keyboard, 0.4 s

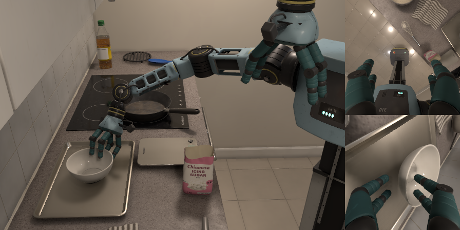R -245 679 941, -31 76 -57, -40 -64 -65, 49, tips 19 -34 130, 19 31 131, -19 32 130, -19 -33 131. L 200 252 567, 0 100 0, -73 0 69, 112, tips 19 66 131, 19 -66 131, -19 -66 131, -19 66 131. Camera 733, 0 49 87, 100 1 0

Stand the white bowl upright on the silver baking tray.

R> d22 r53 w14
